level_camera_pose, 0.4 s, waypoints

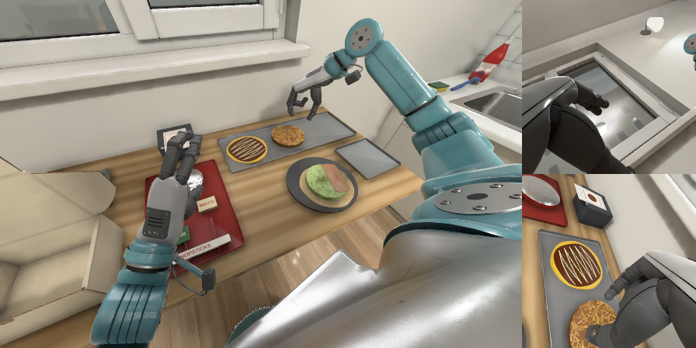R 125 287 501, 0 100 -1, -92 0 39, 24, tips 15 20 124, 15 74 125, 7 44 74. L -120 235 225, 10 20 97, -14 97 -19, 96, tips 15 12 123, 21 -106 124, 4 -106 125. Base. Head -34 49. Camera 444, 0 75 66, 100 0 0
R531572375500600499408500539024t500500500i500500500m500500500 L470559306510520597486597481096t500500500i500500500m500500500 B500500500 E500500

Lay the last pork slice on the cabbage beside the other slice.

R531572375500600499408500539025 B508512630
